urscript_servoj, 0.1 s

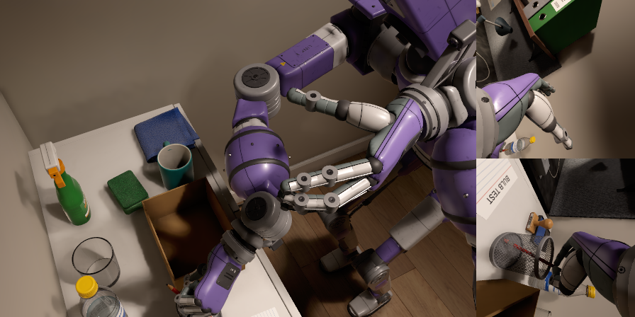R joints 116 -3 -90 68 25 -61 10, 689 134 910, 69 -40 -60, 50 86 0, 0, tips 18 36 106, 19 53 108, 7 45 65, -10 42 57. L joints 125 48 -34 122 39 -97 142, 539 204 1340, 85 -53 1, -53 -84 13, 96, tips 15 12 123, 21 -106 124, 4 -106 125, -13 -107 122. Torso joints 326. Camera 723 452 1690, -27 -56 -78, -90 44 0
servoj([2.0264, -0.0547, -1.5675, 1.1888, 0.4377, -1.0687, 0.1728]) # right
rq_move(255) # right
set_thumb([0.018, 0.036, 0.106]) # right
set_index([0.019, 0.053, 0.108]) # right
set_middle([0.007, 0.045, 0.065]) # right
set_ring([-0.010, 0.042, 0.057]) # right
servoj([2.1817, 0.8363, -0.5988, 2.1358, 0.6764, -1.7011, 2.4812]) # left
rq_move(0) # left
set_thumb([0.015, 0.012, 0.123]) # left
set_index([0.021, -0.106, 0.124]) # left
set_middle([0.004, -0.106, 0.125]) # left
set_ring([-0.013, -0.107, 0.122]) # left
set_torso([0.326])

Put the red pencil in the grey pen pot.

servoj([2.0248, -0.0543, -1.5678, 1.1883, 0.4372, -1.0672, 0.1731]) # right
set_thumb([0.018, 0.034, 0.106]) # right
set_index([0.019, 0.055, 0.108]) # right
